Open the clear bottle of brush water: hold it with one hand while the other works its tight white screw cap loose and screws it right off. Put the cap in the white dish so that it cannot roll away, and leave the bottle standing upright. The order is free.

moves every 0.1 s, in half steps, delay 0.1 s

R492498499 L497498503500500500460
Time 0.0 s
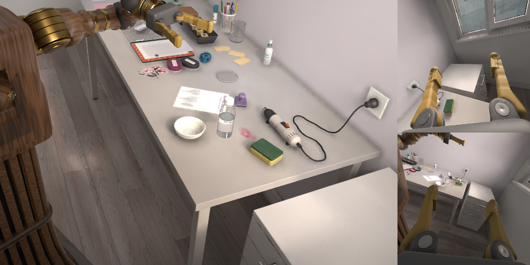C538 R403627391583506555555497417100e282608348 L505599473576507435435503424100e442631575

R501506503499500502500 L501504511501498504500
R513514511 L506518519503496509500
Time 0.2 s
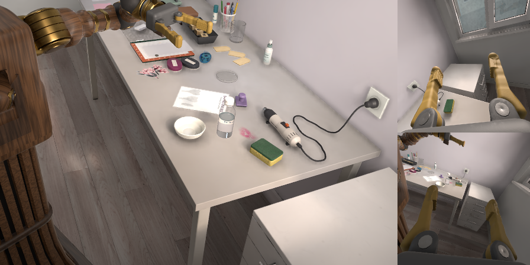C538 R403627391583506555555497417100e282608347 L505599474576508436435503424079e442631575

R535530522499498504500 L517542537507492517500
R558548536 L527568558509488528500
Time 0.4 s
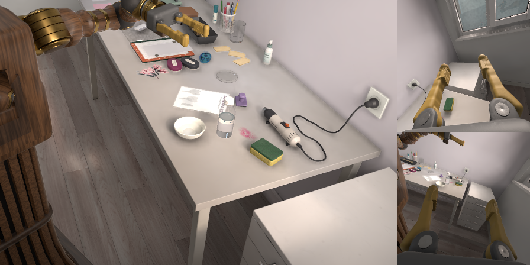C538 R404628391583506555555497417100e283607347 L506601475577510437436502423060e441632575

R576566549499496504500 L537588573513484536500
R589576561499494504500 L542602584515480543500
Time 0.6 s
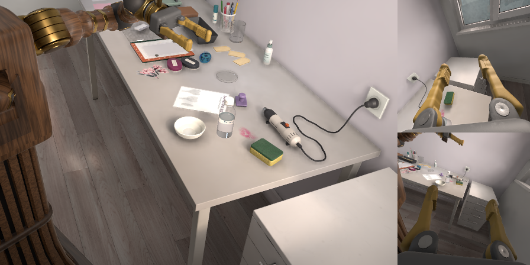C538 R411634395582508556556497417100e294609342 L509608480578520441440499420060e438634577

R594582567499494504500 L542608588517478544500
R596582572 L542612590516476546500
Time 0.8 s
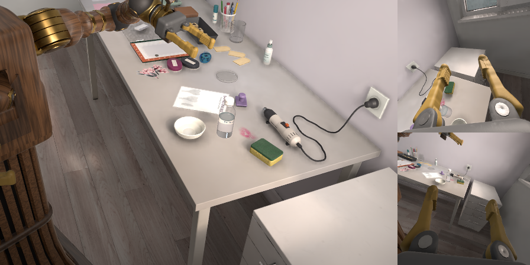C538 R418640399581510558558498419100e305616338 L512617487578532446444496417060e435635578

R596582572501496503500 L543614592516474546500
R596582572501496504500 L541612592517474544500
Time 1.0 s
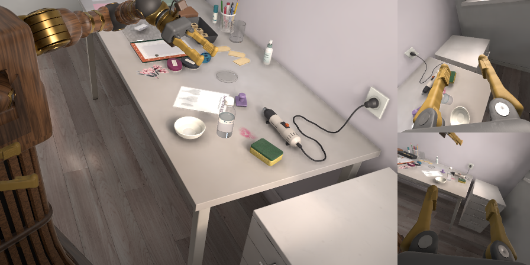C538 R424645403580510559559498419100e310621337 L515624492577541451449494414060e434635578

R595582570 L541612592517472544500
R595584570499498504500 L541612592520472542500
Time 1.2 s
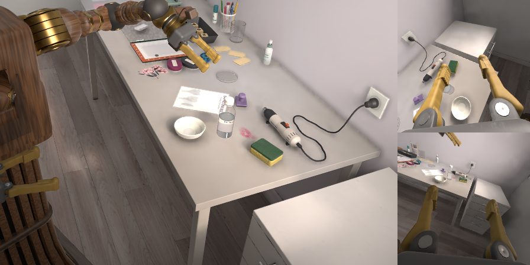C538 R434653409579511560561499420100e324638339 L520635501574554461458492410060e432635579

R595584568497498503500 L542612590520470542500
R595584568496496505500 L542612590520470540500
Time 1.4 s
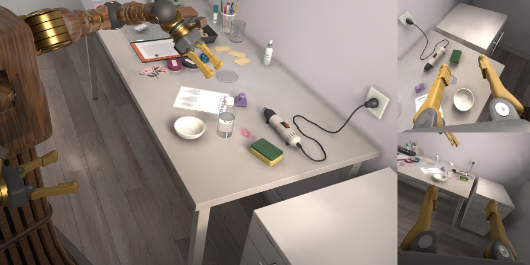C538 R441660413579512561561499421100e332646342 L523644508570565469466492406060e433633579

R597582568 L540610589519468538500
R595584568496496505500 L538606589520468536500
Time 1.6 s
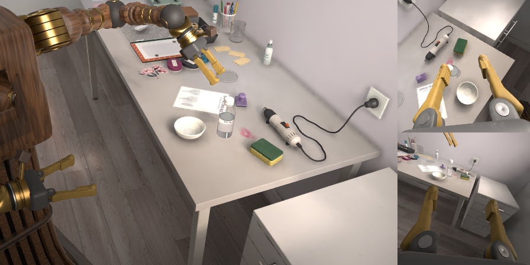C538 R449666418578513562562499422100e341649346 L527653514564574479475494403060e435632579

R594584567 L531590578517472531500
R594584565496496505500 L524570561515478526500
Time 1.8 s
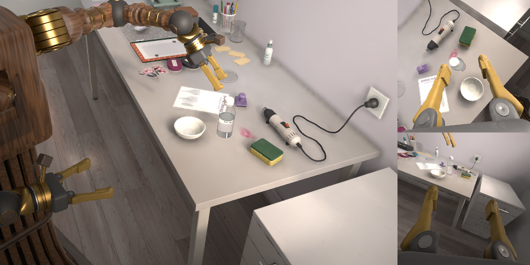C538 R455671422577514562563500422100e346651348 L529659520560579486482496402060e436631578

R593582563 L516544539509486516500
R590578560496496505500 L508522522
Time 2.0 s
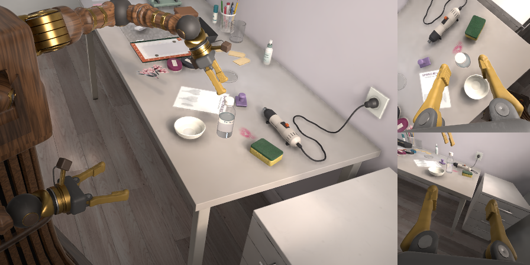C538 R465680428576515563564501423100e360652355 L531666525554584493489499401060e439629577

R576568551
R559552539
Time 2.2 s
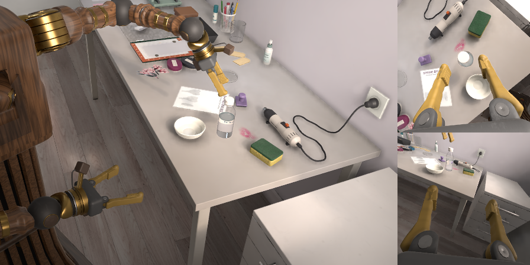C538 R472686432575516564565501424100e369651361 L532667526553584495490500401060e440629577

R536534525
R518516515
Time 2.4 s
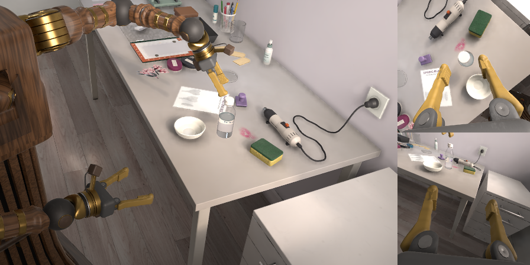C538 R476689434575517564565501424100e373650365 L532667526553584495490500401060e440629577

R504506508497500501500
hold
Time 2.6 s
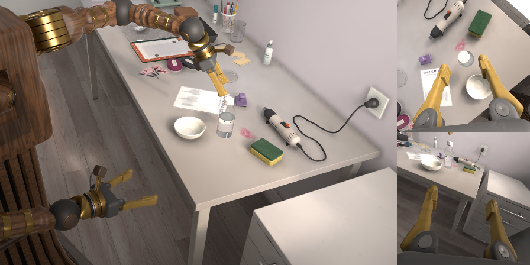C538 R477690435575517564565501424100e374650365 L532667526553584495490500401060e440629577

hold
hold
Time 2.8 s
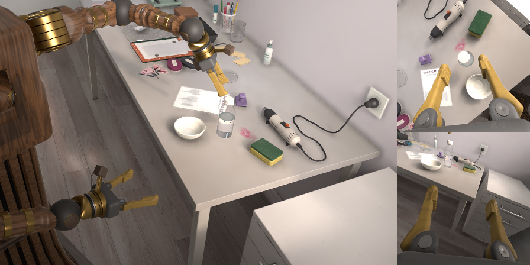C538 R478690435575517564565500424100e375649366 L532667526553584495490500401060e440629577

hold
hold
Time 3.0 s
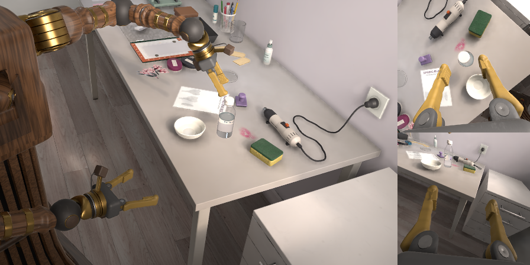C538 R478690435575518564565500424100e375649366 L532667526553584495490500401060e440629577

R494498506 L495498503
R491498508
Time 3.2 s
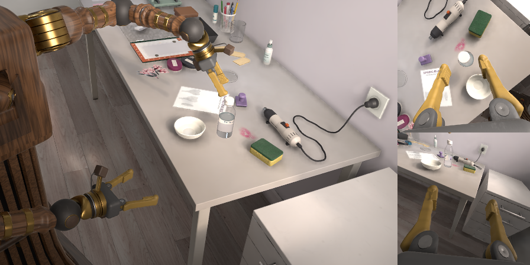C538 R478690435575518564565500424100e375649366 L532667526553584495490500401060e440629577

hold
hold
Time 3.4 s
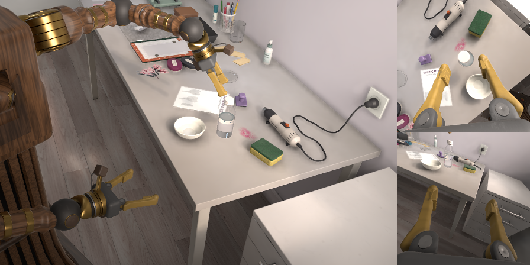C538 R477690435575518564565500424100e375650366 L532667526553584495490500401060e439629577

L497498503
hold
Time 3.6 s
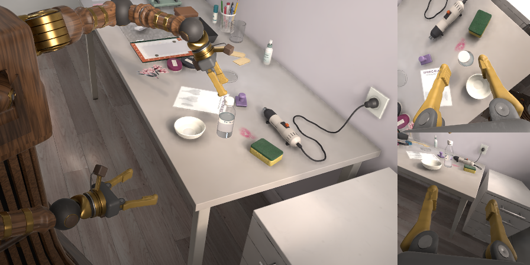C538 R477690435575518564565500424100e375650366 L532667526553584495490500401060e439629577

hold
L499500502
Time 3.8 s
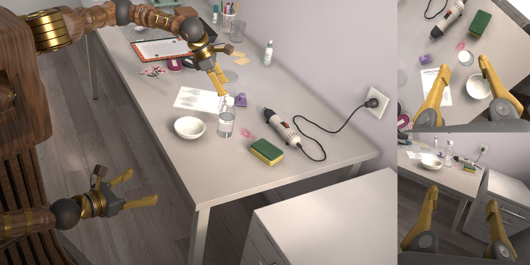C538 R477690435575518564565500424100e374650365 L532667526553584495490500401060e439629577

L506514500
L517534499
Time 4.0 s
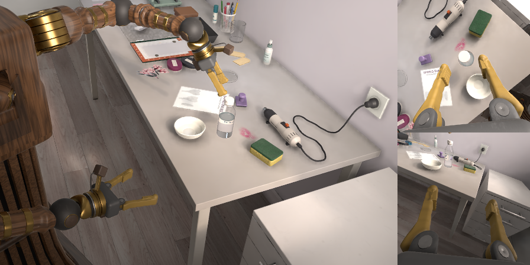C538 R477690435575518564565500424100e374650365 L532667526553584495490500401060e439629577

L528552499
L534562499
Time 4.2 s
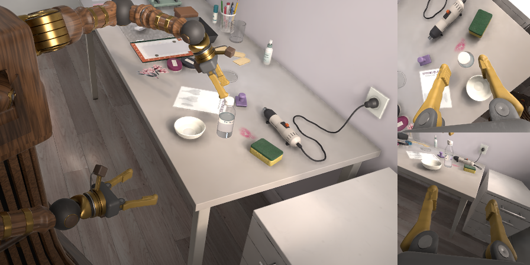C538 R477690435575518564565500424100e374650365 L533670526553584495490500401060e440629576

L535558497
L528550497500500500500
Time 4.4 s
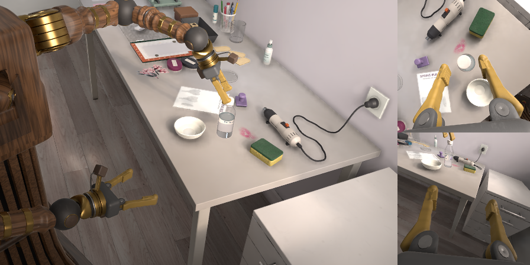C538 R477690435575518564565500424100e374650365 L537676525553585495490500401060e443627575

L517532499
hold
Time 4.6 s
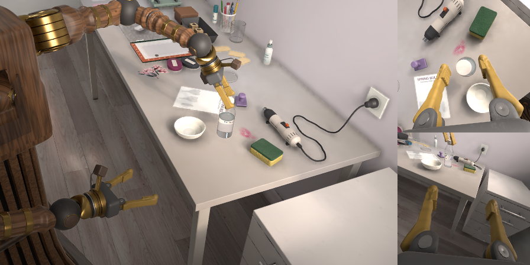C538 R477690435575518564565500424100e374650365 L539680525553585495490500401060e445626574

hold
L497500501500500500479
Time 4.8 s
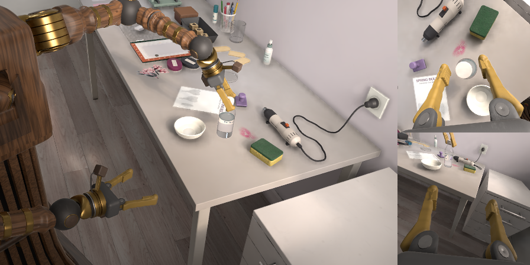C538 R477690435575518564565500424100e374650365 L540681525553585495490500401060e446626573

hold
L497498501
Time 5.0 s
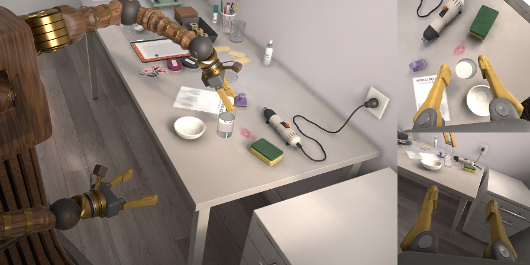C538 R477690435575518564565500424100e374650365 L540681525553585495490500401053e446626573

hold
L497498501500500500486
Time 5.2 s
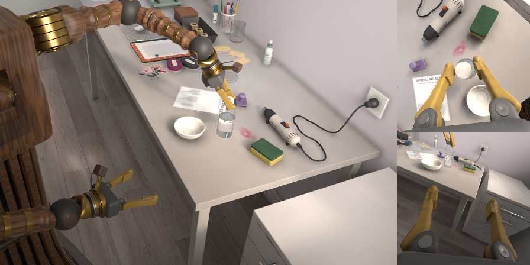C538 R477690435575518564565500424100e374650365 L540681525553585495490501401039e446626573

L497498501
hold
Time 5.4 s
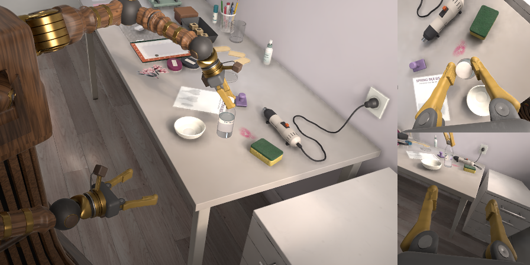C538 R477690435575518564565500424100e375650365 L540681525553585495490501401029e446626573

hold
L497496501498500499495
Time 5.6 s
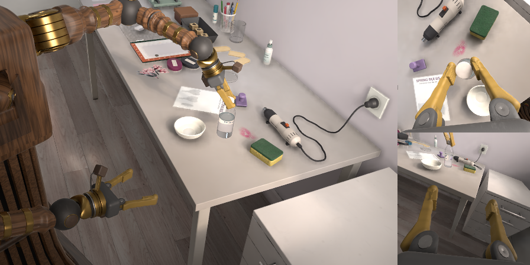C538 R477690435575518564565500424100e375650365 L540681525553585495490501401029e446626573

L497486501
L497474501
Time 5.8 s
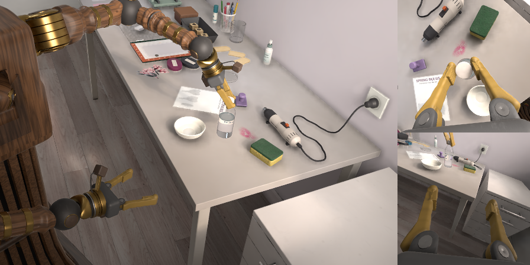C538 R477690435575518564565500424100e374650365 L540681525553585495490500400029e446626573

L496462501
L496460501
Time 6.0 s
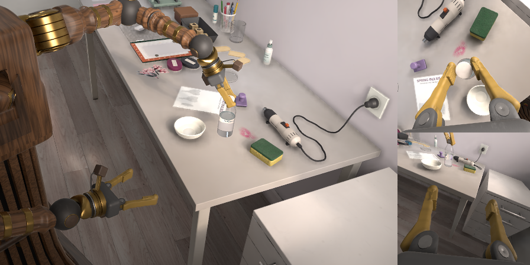C538 R477690435575518564565500424100e375650366 L540678525553584495490500400029e445626573

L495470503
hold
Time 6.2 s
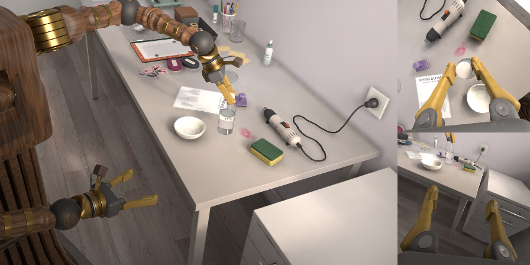C538 R477690435575518564565500424100e375650366 L540675525553584495490500400031e445626574

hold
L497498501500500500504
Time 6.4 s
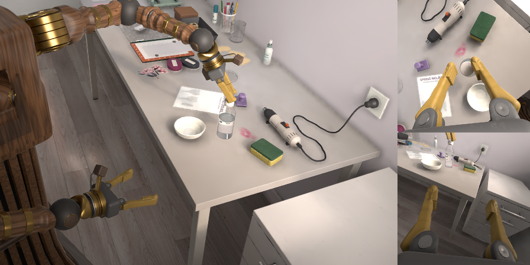C538 R477690435575518564565500424100e375650366 L540674525553584495490500400031e445627574

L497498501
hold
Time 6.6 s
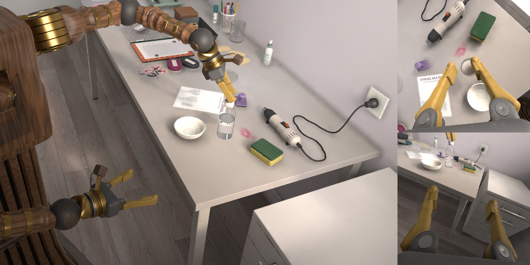C538 R477690435575518564565500424100e374650365 L540674525553584495490500400030e445627574

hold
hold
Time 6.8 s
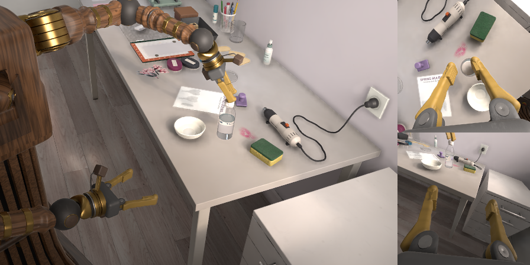C538 R477690435575518564565500424100e374650365 L540674525553584495490500400029e445627574

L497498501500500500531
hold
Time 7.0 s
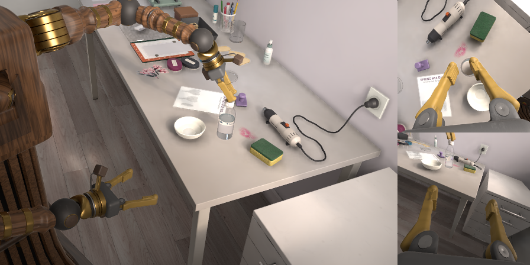C538 R477690435575518564565500424100e374650365 L540674525553584495490500400035e445627574

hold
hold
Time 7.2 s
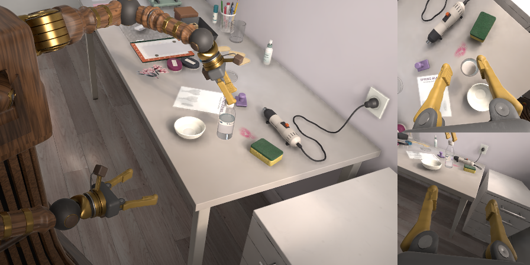C538 R477690435575518564565500424100e374650365 L540674525553584495490500400060e445626574

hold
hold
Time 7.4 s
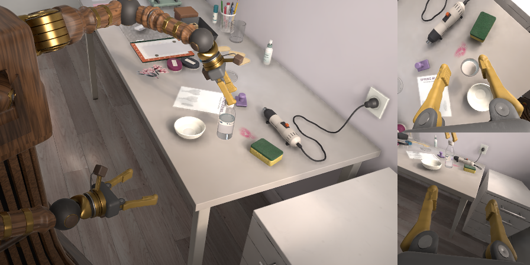C538 R477690435575518564565500424100e374650365 L540674525553584495490500400060e445626574

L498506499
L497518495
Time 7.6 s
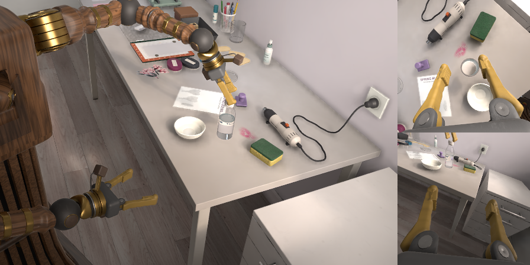C538 R477690435575518564565500424100e374650365 L540674525553584495490500400060e445626574

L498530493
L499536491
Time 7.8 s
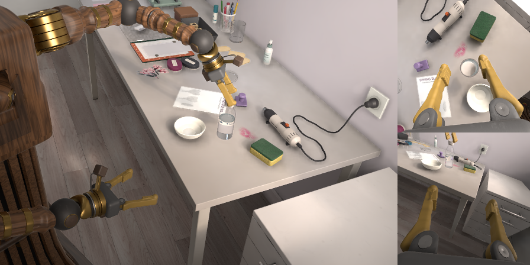C538 R477690435575518564565500424100e374650365 L540677524553584495490500400060e446626573

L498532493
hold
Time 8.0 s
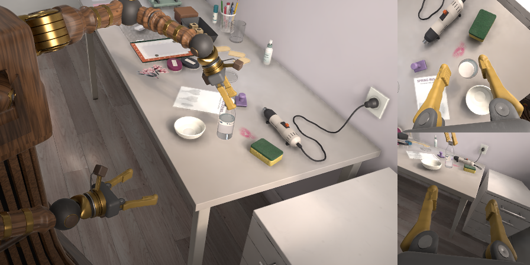C538 R477690435575518564565500424100e374650365 L540679524553584495490500400060e446626573

hold
hold
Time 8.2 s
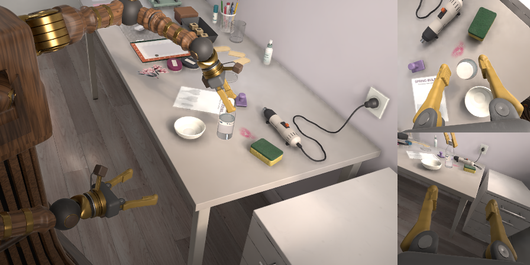C538 R477690435575518564565500424100e374650365 L540681523553584495490500400060e447626573

L497500501499500502479
hold
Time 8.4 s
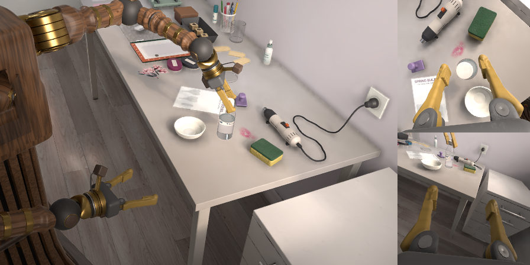C538 R477690435575518564565500424100e374650365 L540681523553584495490500400058e447626573

hold
hold
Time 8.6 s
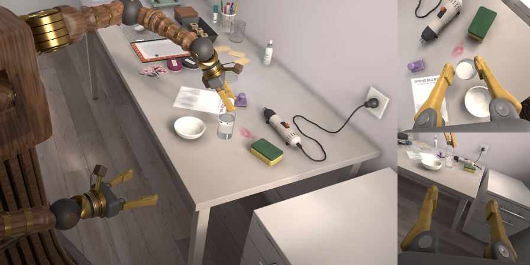C538 R477690435575518564565500424100e374650365 L540681523553585495490500400039e447626572

hold
L496498501500500500485
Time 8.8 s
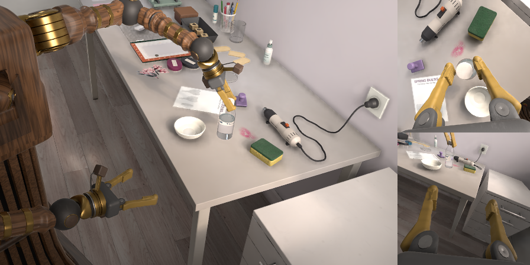C538 R477690435575518564565500424100e374650365 L540681523553585495490500400039e447626572

hold
hold
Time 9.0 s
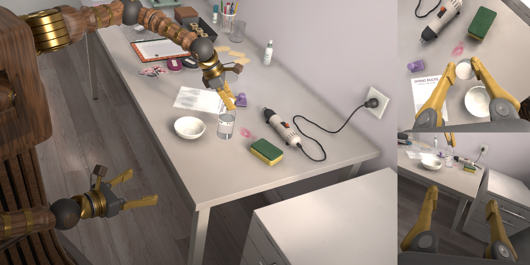C538 R477690435575518564565500424100e374650365 L540681523553585495490500400029e447626572

hold
L497498501500500500495
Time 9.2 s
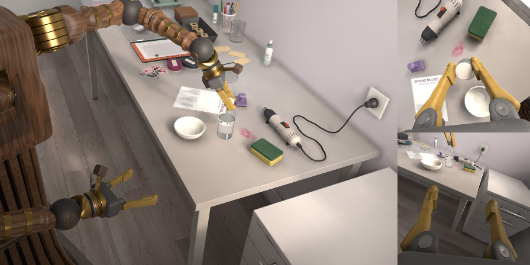C538 R477690435575518564565500424100e374650365 L540681523553585495490500400029e447626572

hold
hold
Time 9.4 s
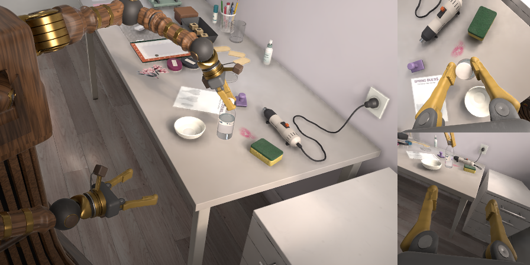C538 R477690435575518564565500424100e374650365 L540681523553585495490500400028e447626572

L497486501
L497474503
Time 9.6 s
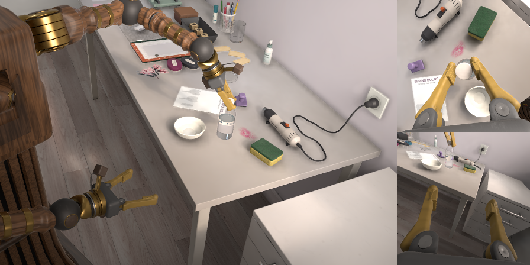C538 R477690435575518564565500424100e374650365 L540681523553585495490500400028e447626572

L497462501
L496460501
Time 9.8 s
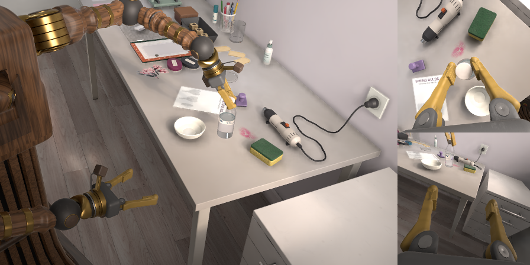C538 R477690435575518564565500424100e374650365 L540678523553585495490500400028e447626572

L496468501
hold
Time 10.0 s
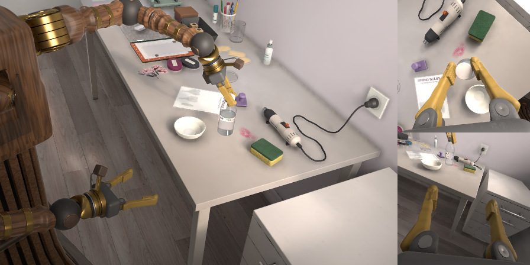C538 R477690435575518564565500424100e374650365 L540676523553585495490500400028e447626573

hold
hold
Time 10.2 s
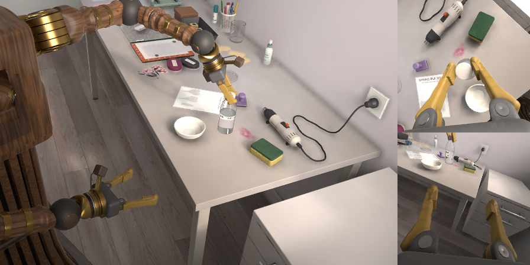C538 R477690435575518564565500424100e374650365 L540675523553585495490500400028e447626573

hold
L489496488500504500500
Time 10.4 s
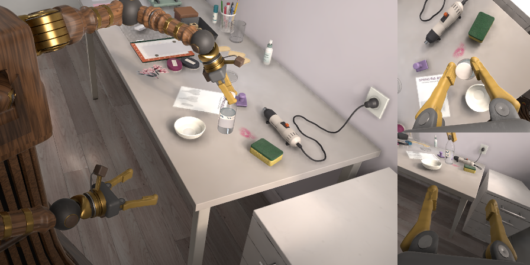C538 R477690435575518564565500424100e374650365 L540675523553585495490500400028e447626573

L478496472500510500500
L463496441498516499500
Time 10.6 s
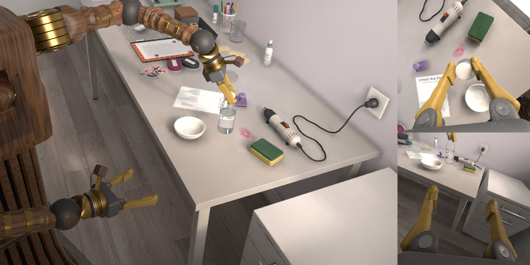C538 R477690435575518564565500424100e374650365 L540675522553585495489500401028e447626573

L448496417498522499500
L436498396498528499500
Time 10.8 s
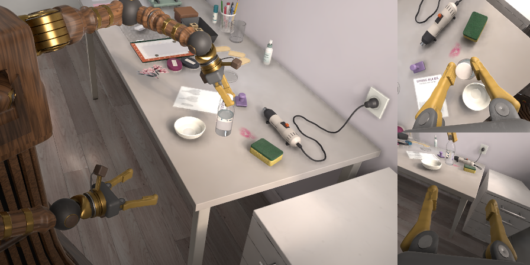C538 R477690435575518564565500424100e374650365 L536675516553585491484500401028e447626573

L428498387500532500500
L425498382499532502500
